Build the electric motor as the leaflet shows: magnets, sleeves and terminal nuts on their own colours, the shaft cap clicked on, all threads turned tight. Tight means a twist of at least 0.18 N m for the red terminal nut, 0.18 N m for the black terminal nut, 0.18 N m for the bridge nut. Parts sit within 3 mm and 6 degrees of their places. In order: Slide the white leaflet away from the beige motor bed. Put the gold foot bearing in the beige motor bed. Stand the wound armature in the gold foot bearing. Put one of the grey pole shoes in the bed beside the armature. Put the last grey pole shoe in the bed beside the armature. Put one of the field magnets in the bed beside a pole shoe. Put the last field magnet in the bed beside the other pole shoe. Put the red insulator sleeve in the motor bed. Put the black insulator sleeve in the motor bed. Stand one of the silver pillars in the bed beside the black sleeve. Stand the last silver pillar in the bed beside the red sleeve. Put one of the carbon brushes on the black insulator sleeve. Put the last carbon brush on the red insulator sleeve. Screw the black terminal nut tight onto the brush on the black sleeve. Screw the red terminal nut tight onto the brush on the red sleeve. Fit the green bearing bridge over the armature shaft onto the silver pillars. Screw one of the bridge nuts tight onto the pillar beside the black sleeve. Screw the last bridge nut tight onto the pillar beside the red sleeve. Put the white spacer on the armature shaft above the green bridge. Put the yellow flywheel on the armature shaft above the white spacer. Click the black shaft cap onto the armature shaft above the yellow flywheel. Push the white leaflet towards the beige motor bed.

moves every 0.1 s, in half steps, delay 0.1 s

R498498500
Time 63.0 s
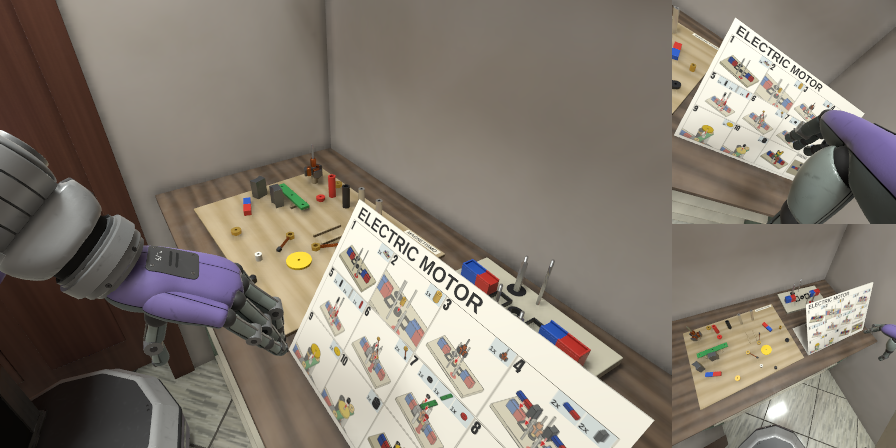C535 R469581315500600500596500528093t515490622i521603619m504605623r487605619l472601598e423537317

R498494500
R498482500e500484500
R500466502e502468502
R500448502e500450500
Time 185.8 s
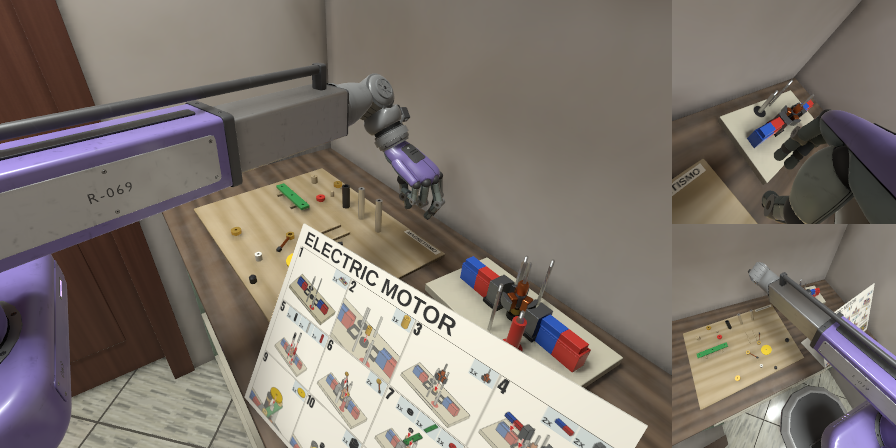C535 R537607419501600500576499435034t515523622i524572623m507572623r491531578l482532570e495555415

R430498621500454500500
R432498621502454500500
R432498619502456500500
R430498621502456502500
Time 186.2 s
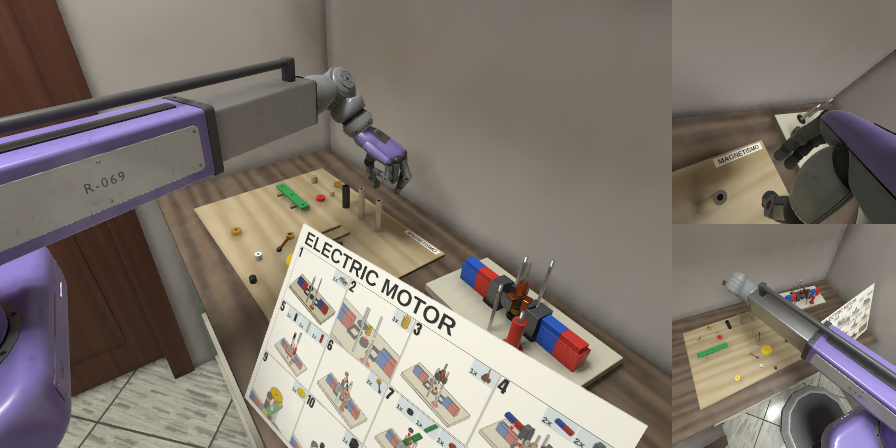C535 R523607442501600500592499461034t515523622i524572623m507572623r491531578l482532570e481555429

R430498619502456502500
R432500619502456500500
R439518606502460500500
R451550586502468500500
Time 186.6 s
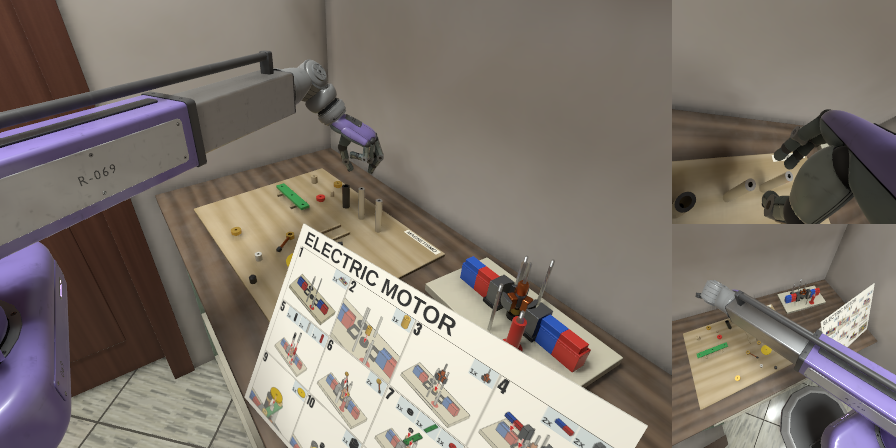C535 R510607466500600500599500489034t515523622i524572623m507572623r491531578l482532570e470555443

R469568555502478500500
R484568528
R495546507
R498524498
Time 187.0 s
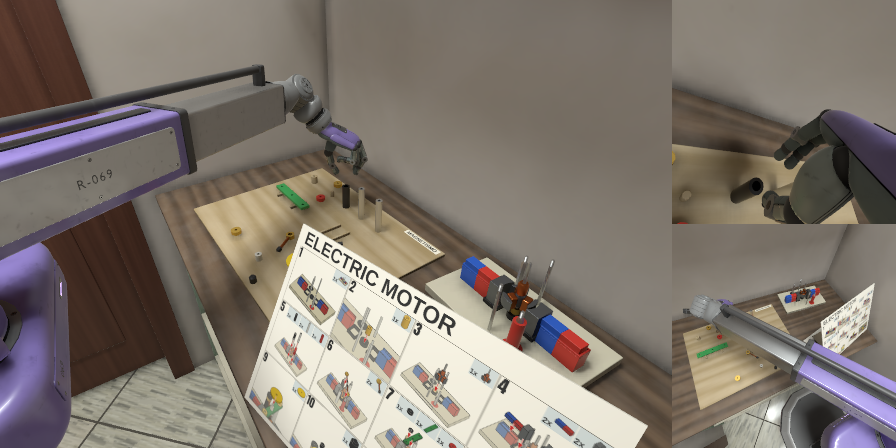C535 R503618478501600500600499505034t515523622i524572623m507572623r491531578l482532570e464565451

R501504496
hold
hold
hold
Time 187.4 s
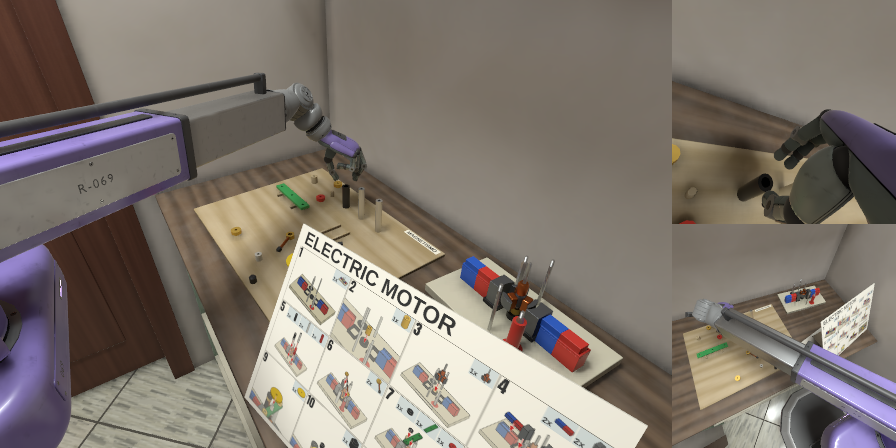C535 R503621479500600500600500505034t515523622i524572623m507572623r491531578l482532570e464567451

hold
hold
R501498496
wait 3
R498516500500498500500
R498534502t500502500m500498500
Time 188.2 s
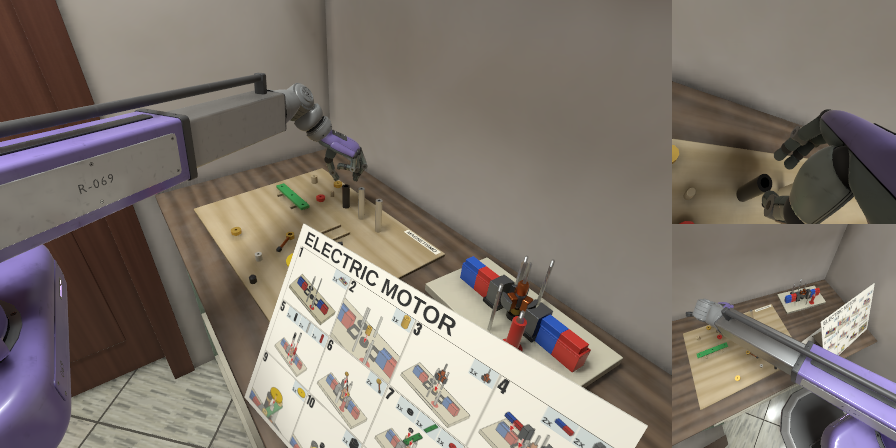C535 R503621478500600500600500505034t515523622i524572623m507572623r491531578l482532570e464568450

R498544500t500505500i500497500m500495500
R500538498t500505500m500495500
R500522498t500505500i500497500m500495500
Rt500504500i500497500m500495500
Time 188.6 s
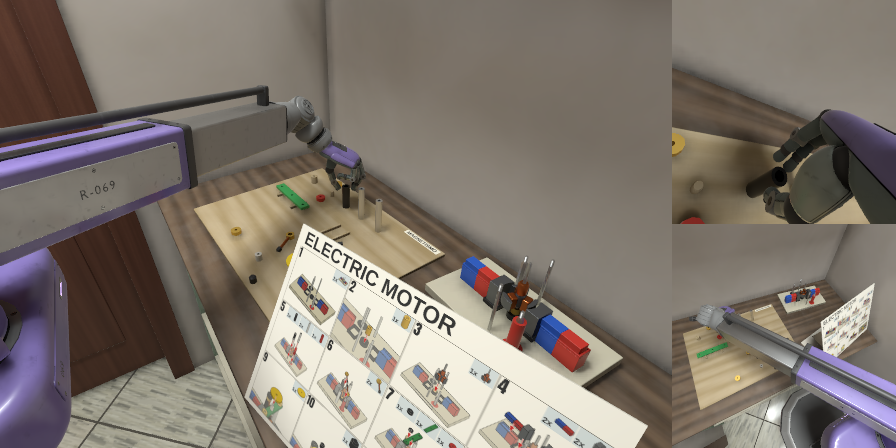C535 R503629479500600500600500506026t515528622i524570623m507567623r491531578l482532570e464574451

R498498498500500500500t500504500i500497500m500495500
Rt500504500i500497500m500494500
Rt500504500i500497500m500494500
Rt500499500i500497500m500499500
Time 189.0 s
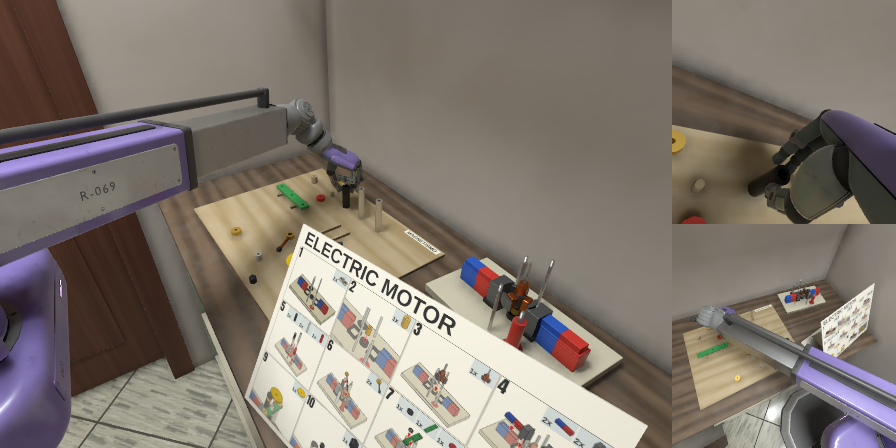C535 R503630479500600500600500506017t515531622i524566623m507562624r491531578l482532570e464575451

Ri500496500
hold
Ri500496499
Ri500496499
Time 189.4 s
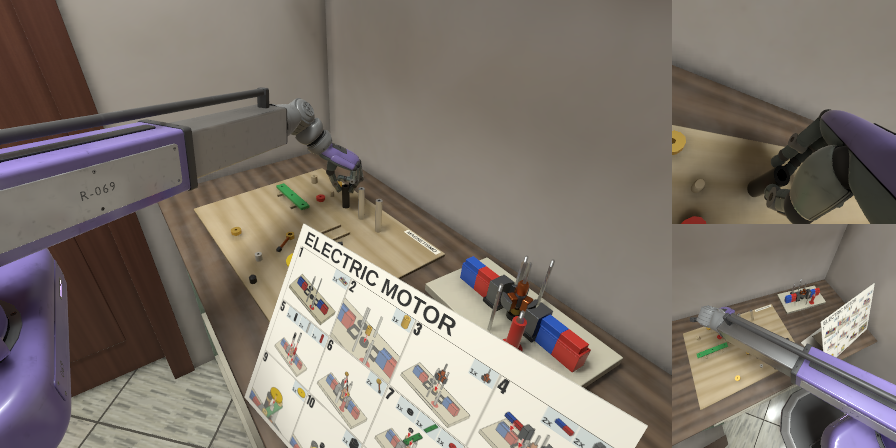C535 R503629479500600500600500506017t515530622i524562623m507561623r491531578l482532570e464575451

Rt500501500
Rt501507498i500501500m500496498r500500499
Rt501512497i499499500m499494498r500499496l501500497
Rt501508498i499500500m500496499l502499496
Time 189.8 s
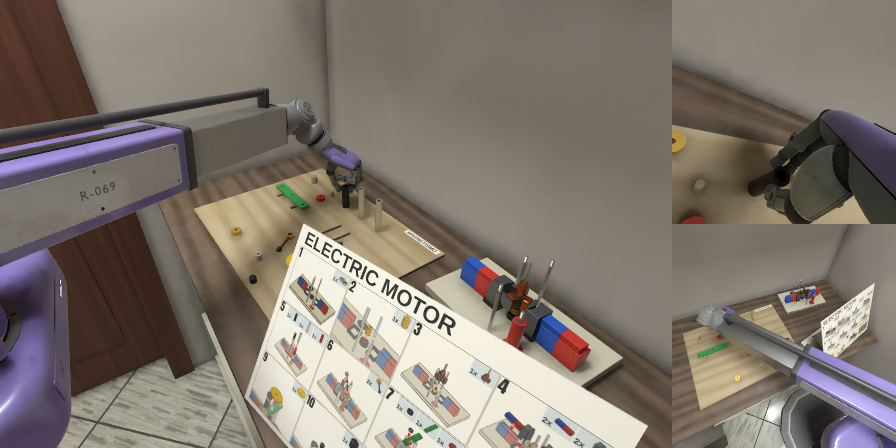C535 R503630479500600500600500506015t515531622i524561622m507560623r491531578l482532570e464575451

Ri499497499m500496498r500499496
Rt500507498i499495499m500494498r500499496l501499496
Rt500508497r500499496l501499496
Rr500499496l501499496
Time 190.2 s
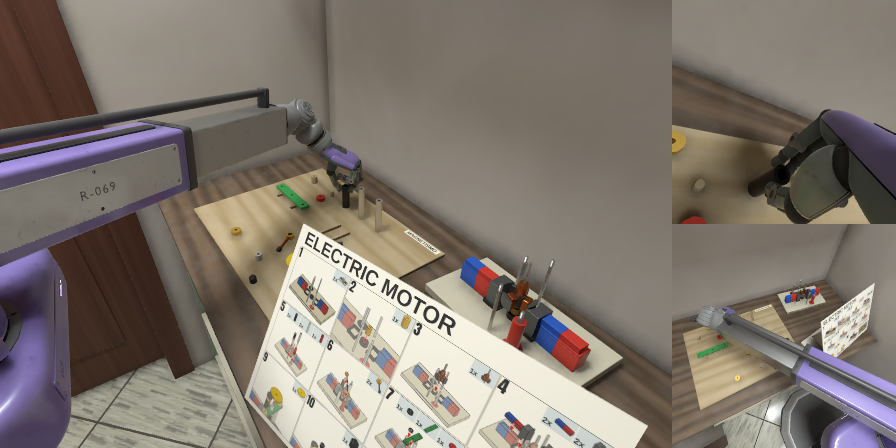C535 R503630479500600500600500506013t516532622i523562623m507560623r492530574l483531565e464575451

Rr500499496l501500496
Rr500499496l501500497
R500494498t499508497r500499496l501500497
R500472498r500499496l500500498
R500446498
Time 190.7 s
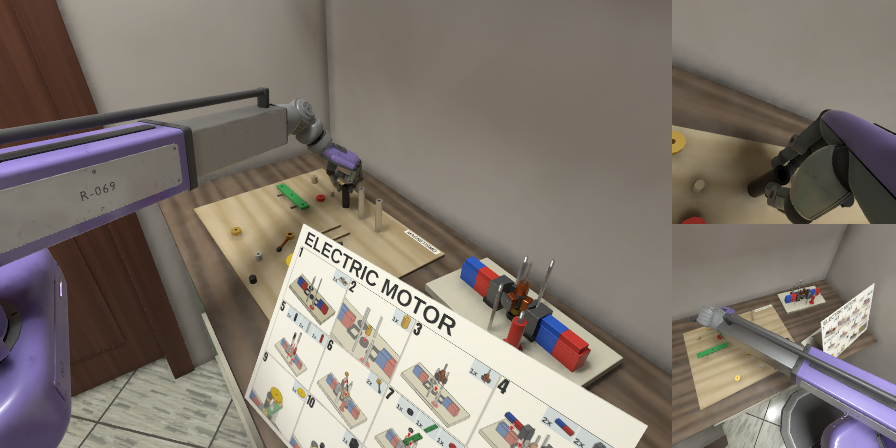C535 R503629479500600500600500506013t515532622i523561623m506560623r492529568l484530559e464575451

R501422496i500497499r500500496l500501499
R504412491500498500500
R516412479500492500500
R532414463500486500500
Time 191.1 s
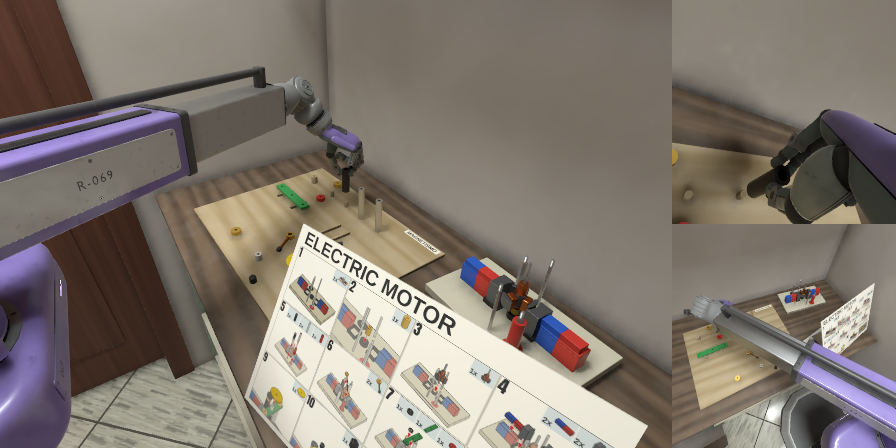C535 R503615478500600500600500507013t515532621i524561622m507560623r492528565l483531557e464564450

R552428443500478500500
R570444424500470500500
R585466408500462500500t501510497i499496499m499494497r500501498
R593482400500458500500t501511497m499493497
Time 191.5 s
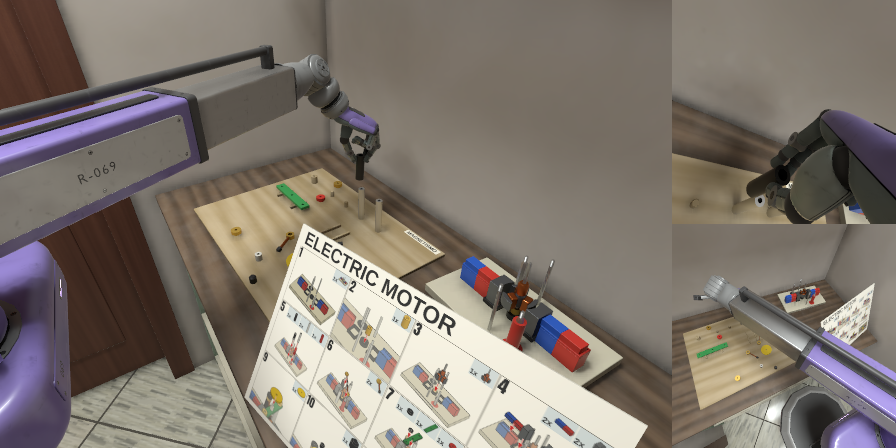C535 R514603467500600500597500523013t515532621i524561622m506560623r492528565l483531557e472552438

R598492395500456500500t501512496i499495499
R603494389500456500500m500493497
R601496389500456500500t500512496i499494499
R601498389500454500500m500492497
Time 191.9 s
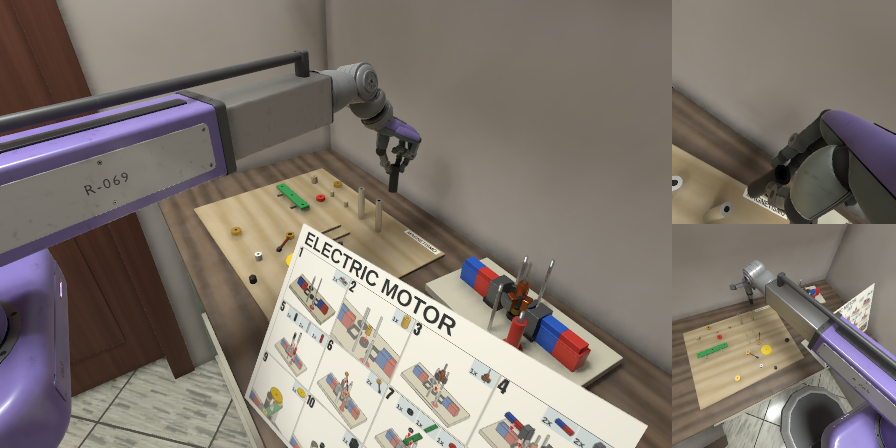C535 R533601447500600499587501550012t515533621i524561622m506560623r492529564l483531557e491551415

R601498389502454500500
R603498389502454498500
R603496389500456498500
R603498390500456500500
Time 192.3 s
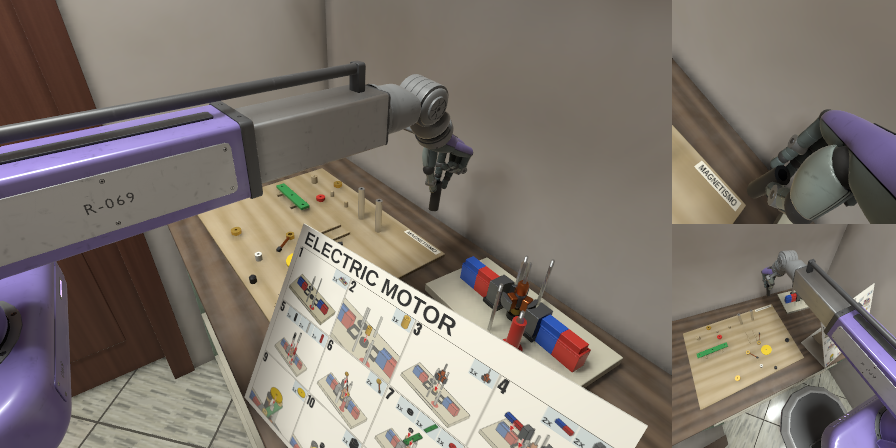C535 R552601427500600500568500573012t515533622i524560622m506559623r492529564l483531557e512551392

R603498389500454500500
R600498391500454500500
R598498393500456500500
R590496401500460500500
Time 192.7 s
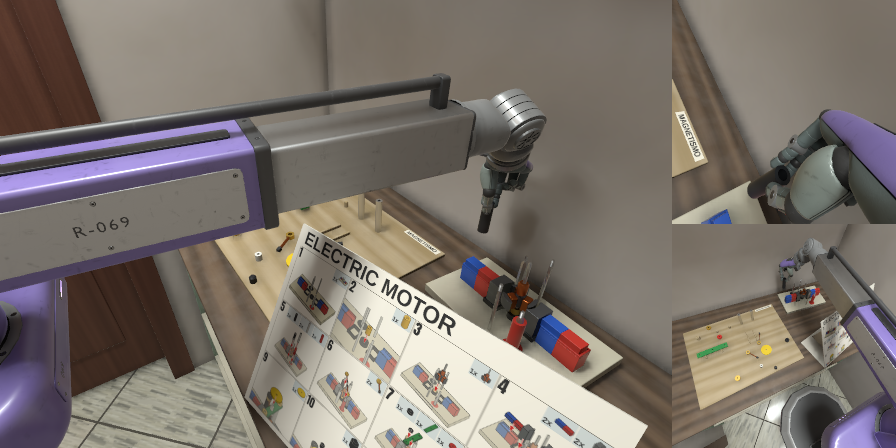C535 R572601406500600500543500590012t515532622i524560622m506559623r492529564l483531557e537551372

R572498420500468500500
R552498443500476500500
R526498468
hold
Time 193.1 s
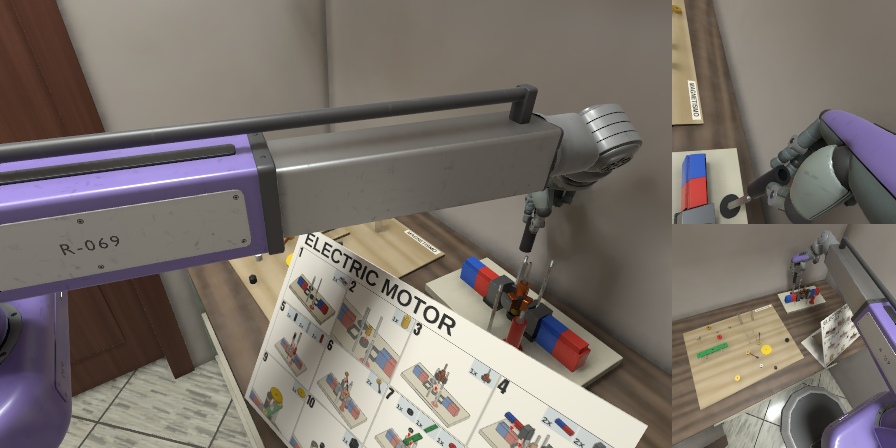C535 R585601392500600500524500597012t515533622i524560622m506559623r492529564l483531557e557551358

Rt499508498i499498500m500495498
R498498500498500498500
hold
Rt500509497
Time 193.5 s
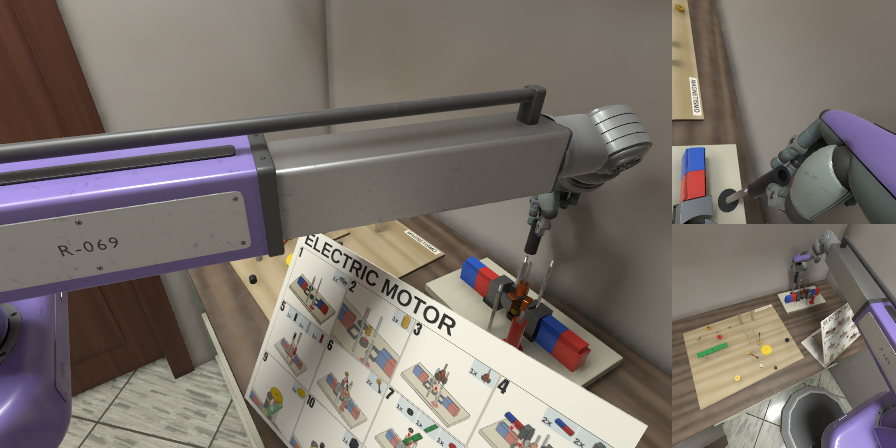C535 R586601392500600500524500597013t514532622i523560622m506559623r492529564l483531557e558551357

R498502500502498500500
R496508501504498501500
R496512501504498499500
hold
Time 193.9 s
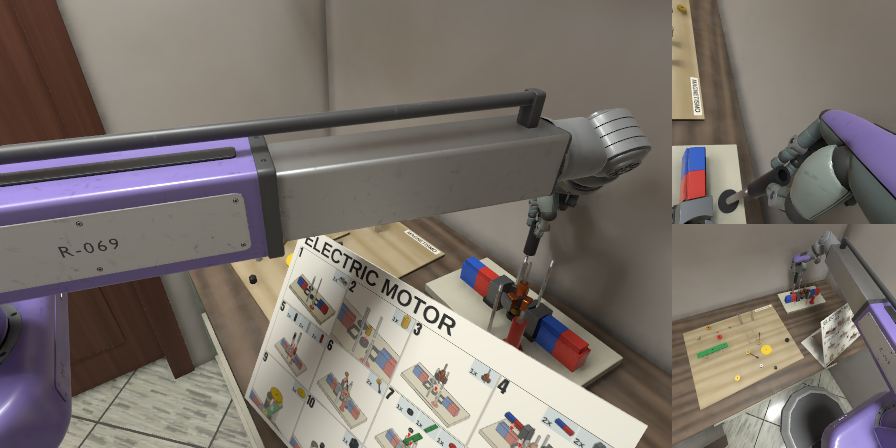C535 R585603392500600501523499597013t514532622i523560622m506560623r492529564l483531557e558552356

R496500499502500500500
hold
R498498498
hold
hold
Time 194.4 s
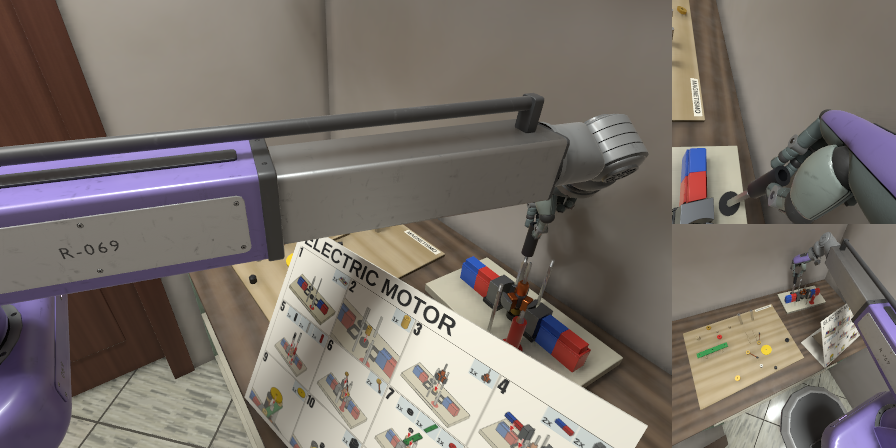C535 R585603392500600502523498597013t514532622i523560622m506560623r492529564l483531557e558553356

R498500500
R498504498
R498506498
R500508498
R500508500
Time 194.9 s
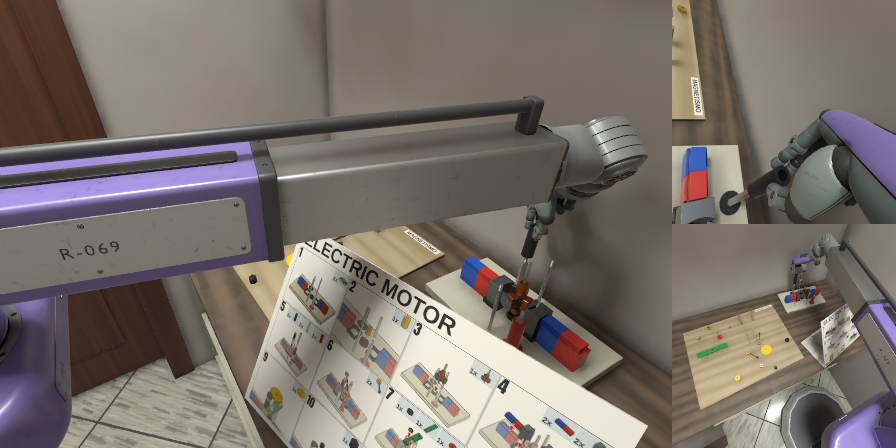C535 R585604392500600502523498597013t514532622i523560622m506560623r492529564l483531557e558554356

R498510500
R498510498502500498500
R498510498
R498510498
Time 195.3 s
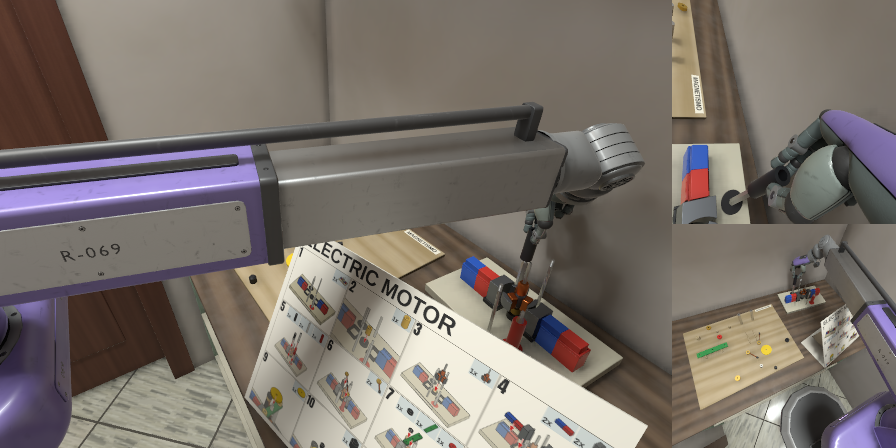C535 R585606392500600502523498597013t514532622i523560622m506560623r492529564l483531557e558556356

R498510500
R498508500
R498506498
R498502498
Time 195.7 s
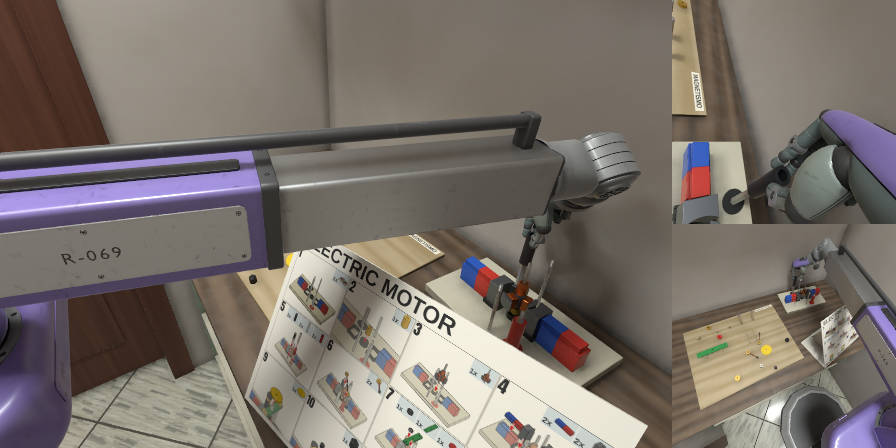C535 R585609392501600503523497597013t514532622i523560622m506560623r492529564l483531557e558558356

hold
hold
Ri500497499m500494497
hold
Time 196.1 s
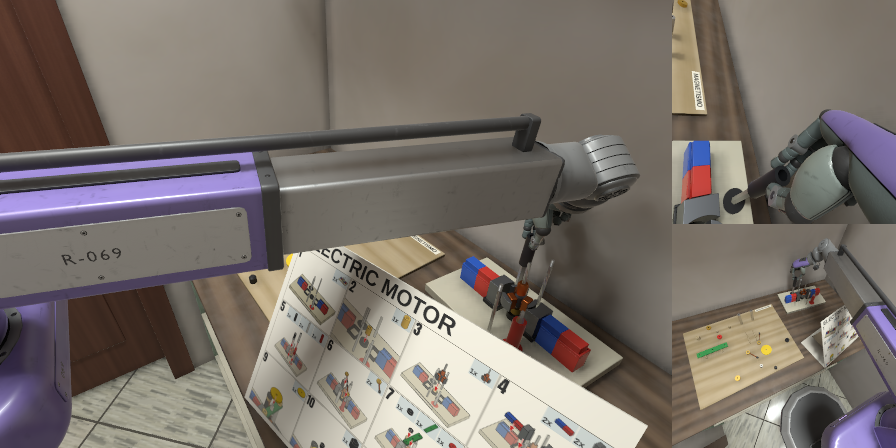C535 R585609392501600503523497597013t514532622i523560622m506560623r492529564l483531557e558558356

R498498500
hold
hold
R498520500
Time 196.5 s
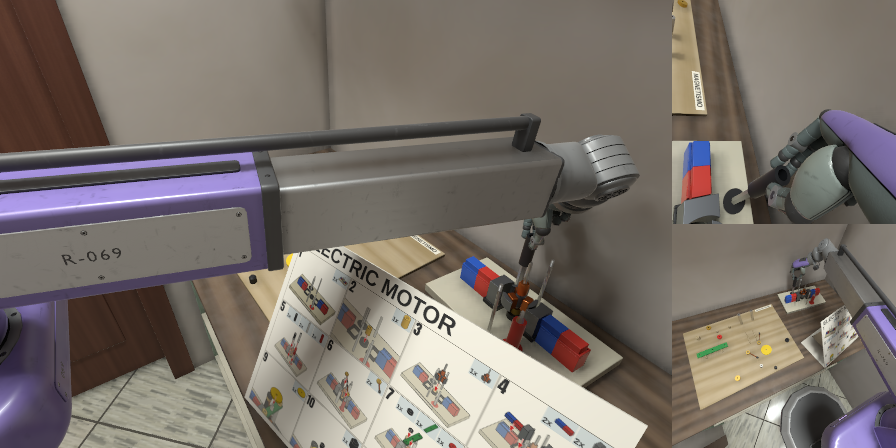C535 R585609392501600503523497597013t514532622i524560622m506560623r492529564l483531557e558558356

R498544500
R498566500
R498568498
R496560497t501508498
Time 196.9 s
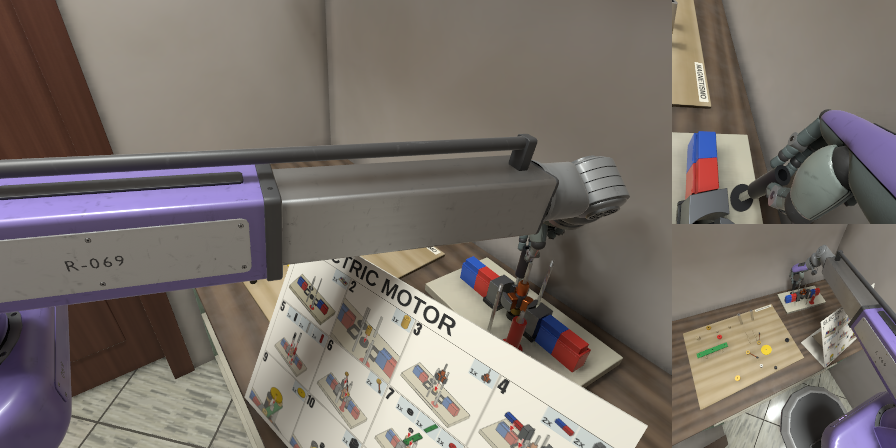C535 R585618392500600503523497597013t514532622i524560622m506560623r492529564l483531557e558565356

R498542498
R498524500
hold
hold
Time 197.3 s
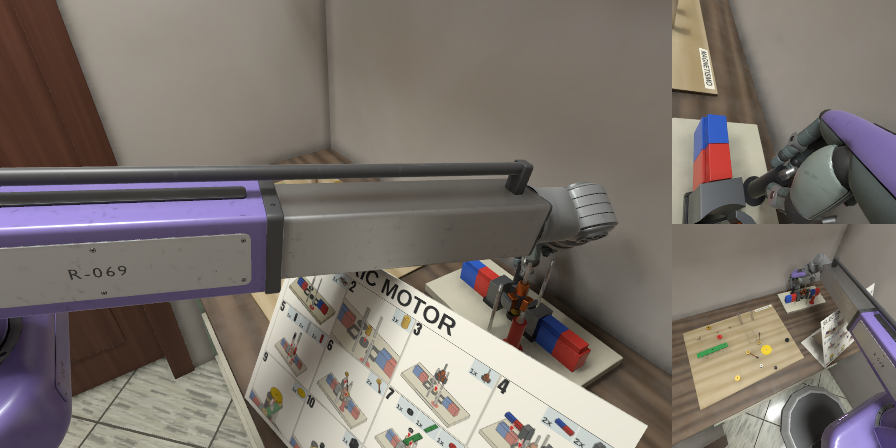C535 R585626392501600503523497597013t515532622i524560622m506560623r492529564l483531557e558573356

hold
Rt500504499i500499500m500497499r500500499
Rt500501500i500501500m500499500r500500501l501500500
Rt500499500m500501500r499500500l499500500
Ri500501500r500500499l499500500
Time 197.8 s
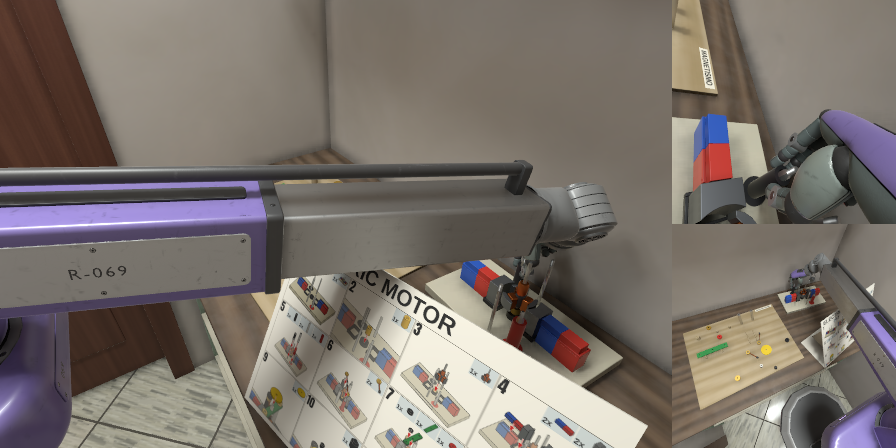C535 R585626392501600503523497597014t514531622i524561622m506560623r492529565l483531557e558573356

Rt500499500i500501500m500501500r500500499l500500501
R498498498t500499500i500502500m500501500l501500500
Rt500495499i500505500m500506499r500500501l501500501
Rt501494499i500508500m500511499r500500505l500500506
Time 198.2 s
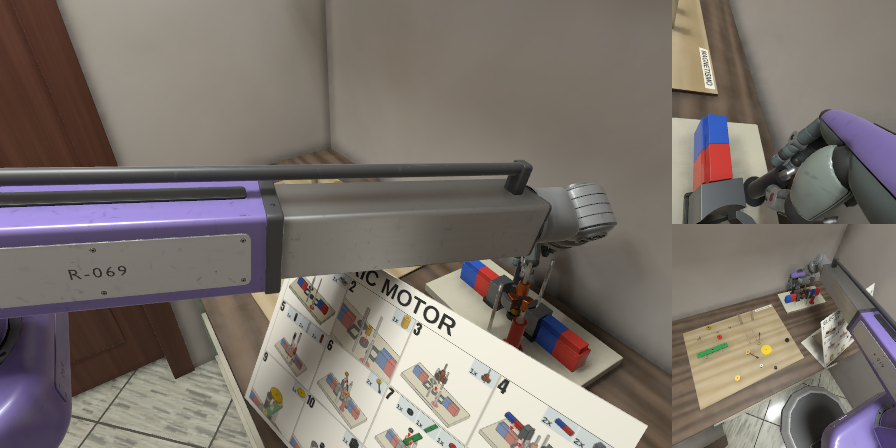C535 R585626392501600503523497597017t514530622i524562622m506562623r492529564l483531557e558573356

Rt501495500m500508500r499501510l500499507
Rt501498500l500501507
Rr499502506l500501504
R498484500i500500501r500502504l500502507
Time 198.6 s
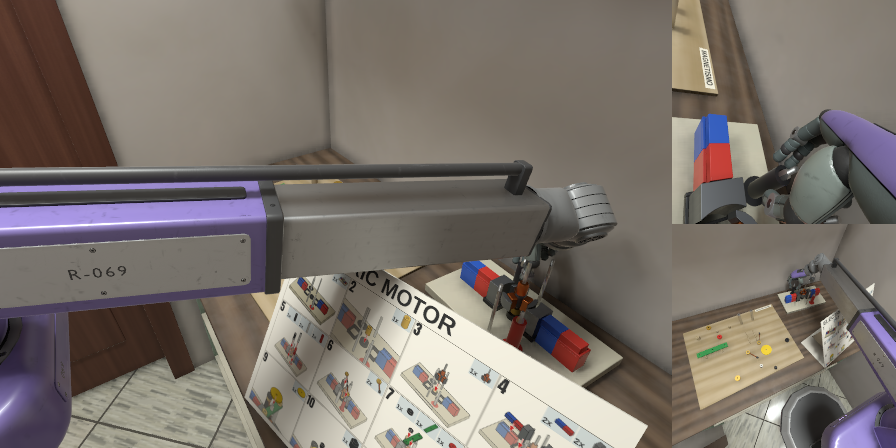C535 R585626392501600503523497597031t515524622i524570622m506571623r492530573l483530563e558573356

R498462500r500501503
R498434498
R498414498
R498412498
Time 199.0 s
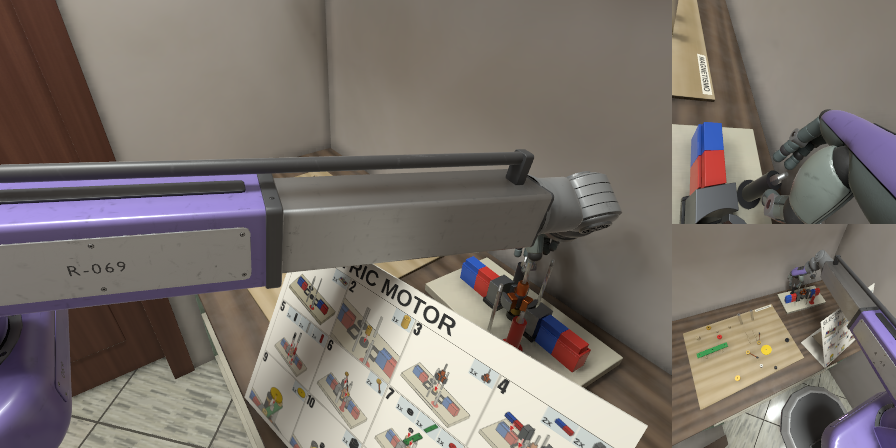C535 R585620392501600503523497597031t515524622i524570623m506571623r492531578l482532569e558568356

R498426500l500500501
R500450500
hold
hold
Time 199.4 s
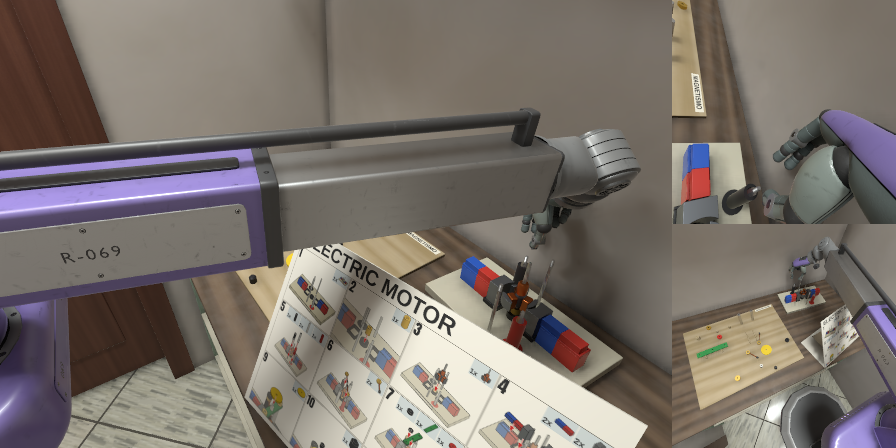C535 R585607392501600503523497597031t515524622i524570623m506571623r491531578l482532570e558556356

R498498498
hold
Ri500501500
Rt499497501i499506500m500496499
Rt499486503i497516500m499487495
Rt500475502i495525498m499474481
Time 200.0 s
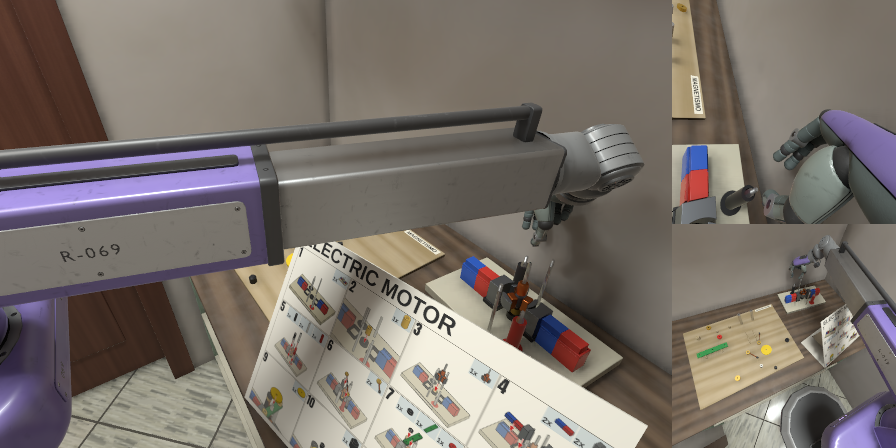C535 R585606392501600503523497597032t515524622i524572623m506570623r491531578l482532570e558555356

Rt501474500i494526495m500475474
Rt501479498i495517496m501481473
hold
Rm500495490
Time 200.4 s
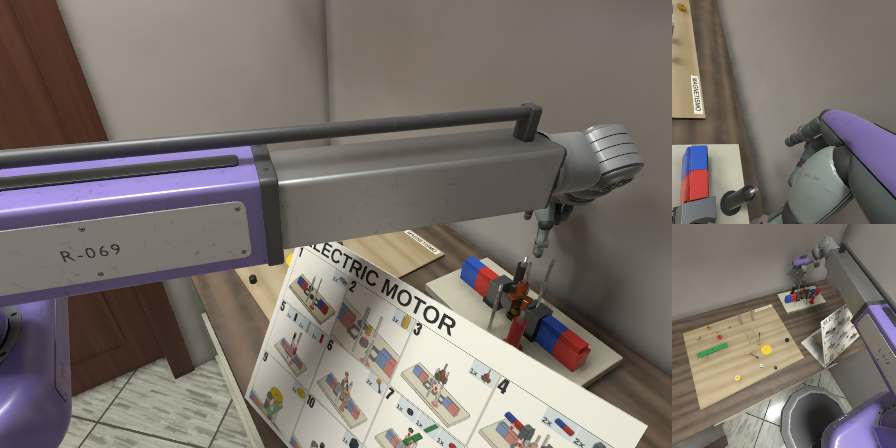C535 R585606392501600503523497597061t515495623i517601620m506541597r491531578l482532570e558555356

hold
R494498501t499501499i499499500
R478498518t500505500i499495502
R456498538t500508500i499492502
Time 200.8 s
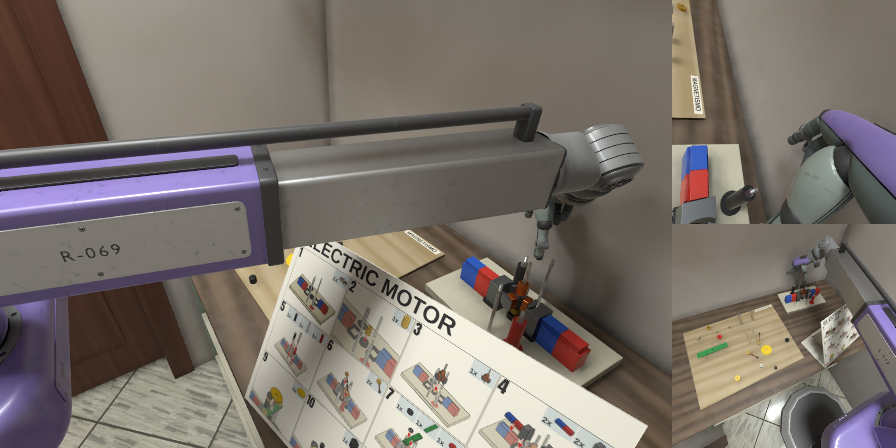C535 R585606392501600503523497597064t515490622i516602619m506536587r491531578l482532570e558555356

R429498564498502500500t500510500i500492502
R410498578t500511500i500492502
R397498588498502502500t500511500i500493502
R395500592500502502500t500511500i500493501
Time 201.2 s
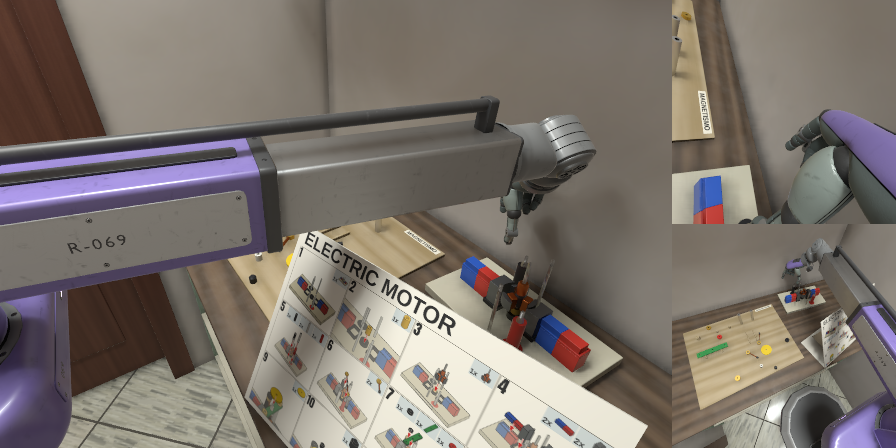C535 R574606403501600502524498597048t515502622i515593621m506536587r491531578l482532570e546555365

R397502592500504500500t500509500i500492501
R397504590500504500500t500506500i500491501
R399504589t500505500i500489501
R402506585500502502500t500504500i500489500
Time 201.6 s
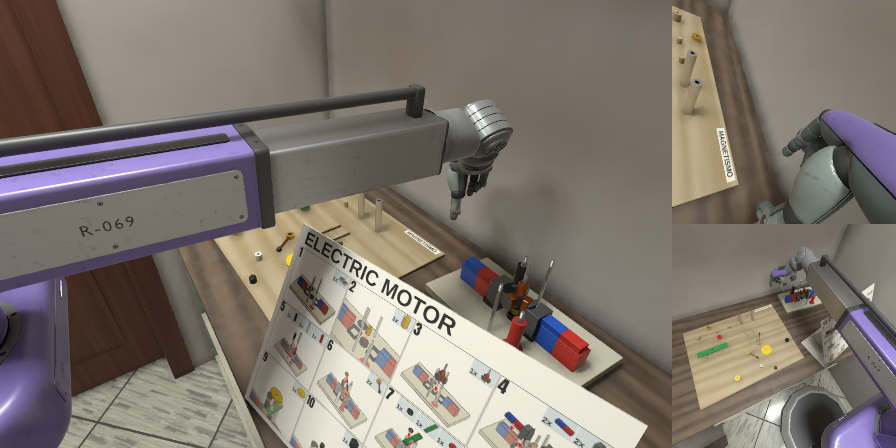C535 R554607420501600501526499597032t515513622i516583623m506536587r491531578l482532570e528556380

R404508583500502500500t500505500
R405512581500504500500t500506500
R410518578t500507500i500496500
R417524572500502502500t500499500i500499500
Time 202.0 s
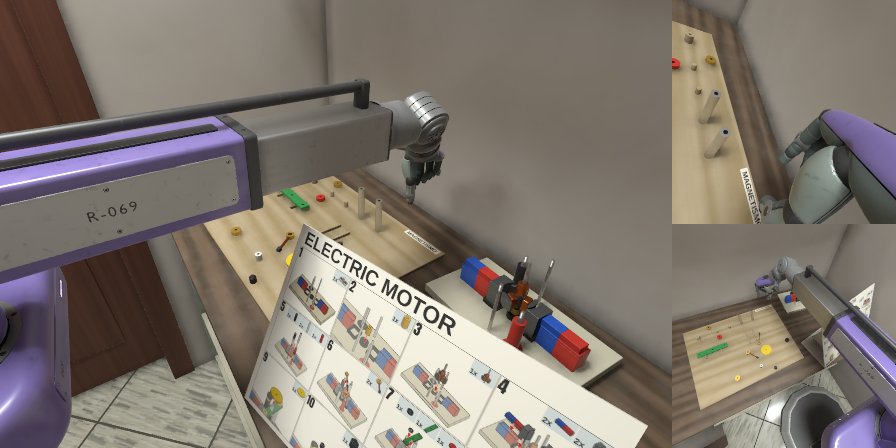C535 R536609437500600500528499596020t515519622i516572623m506536587r491531578l482532570e511557394

R436530557t500502499i500492499m500500499r500500499l501500500
R456530536500502500500t500501500i500499500m501500500r499500500l500500501
R479520516t500501500i500499500r499500500
Rt500505499i500496499m500500499r500500499l500501500
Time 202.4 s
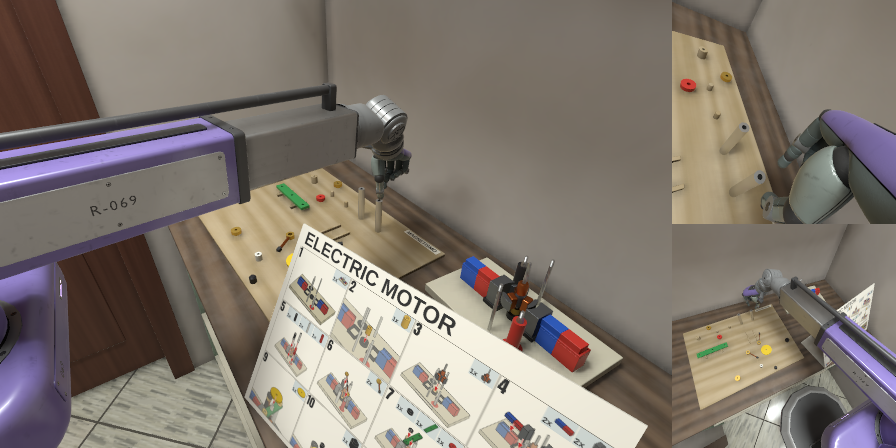C535 R523614449500600500529500596014t515522622i516567623m506536586r491531578l482532570e500562404

Rt500503500i500501500m499500500r500500499l500501501
hold
Ri499504500m500500501
hold
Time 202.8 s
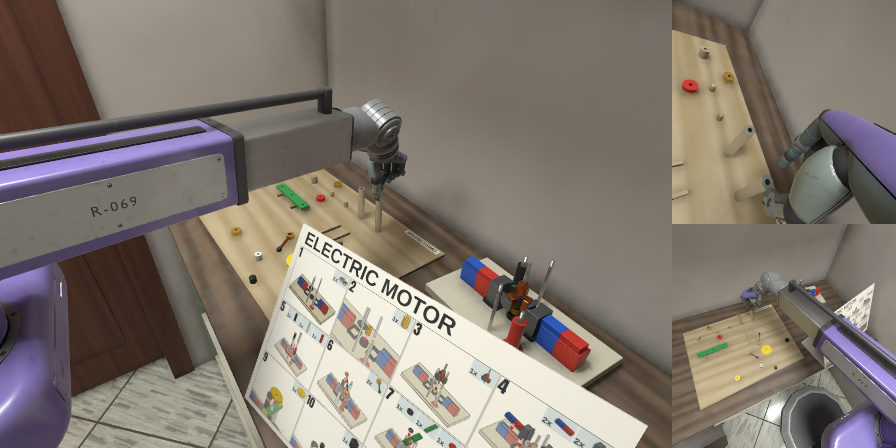C535 R522616449500600500529500596012t515525622i516568623m506536586r491532578l481532570e499563405

hold
R501498496
hold
hold
hold
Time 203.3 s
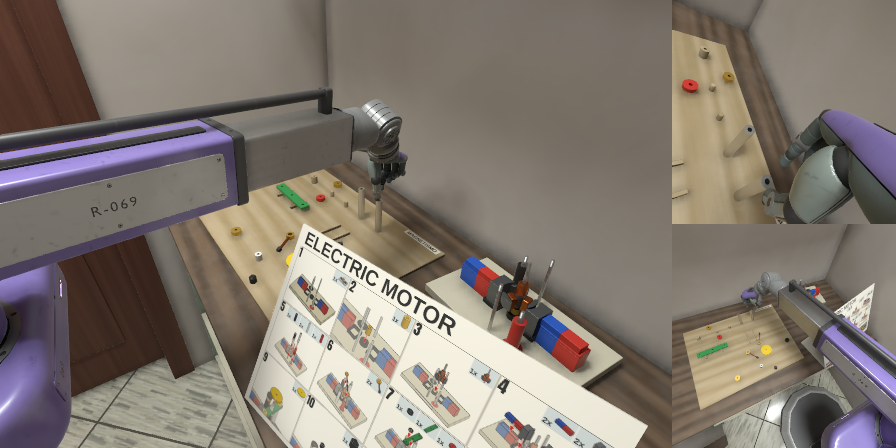C535 R522616449500600500529500596012t515525622i515569622m506536587r491532578l481532570e499563404

R500514500
R500532500500498502500t500503500i500502501
R500542500t500506500i500499501
R500536498i500497500
R498522498t500505500i501493500
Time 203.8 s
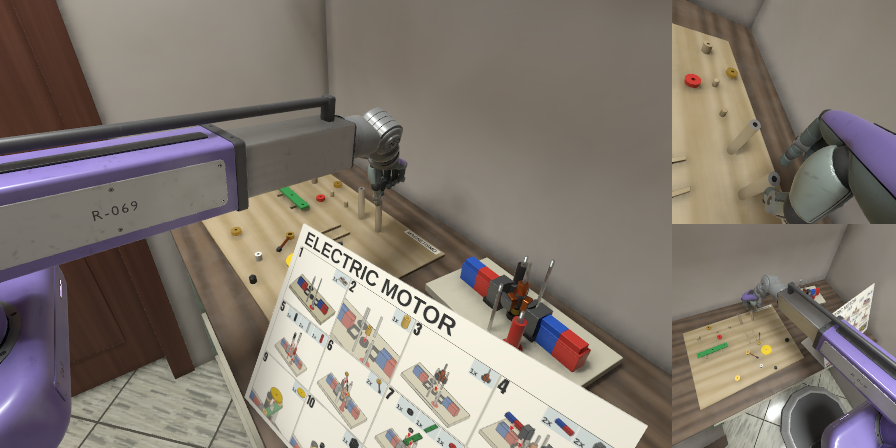C535 R522621450499600500528501596010t515528622i515570623m506536587r491532578l481532570e500567405

Rt500505500i501494499
Ri501495499
Rt499504500
R500498498t499500500i499505501
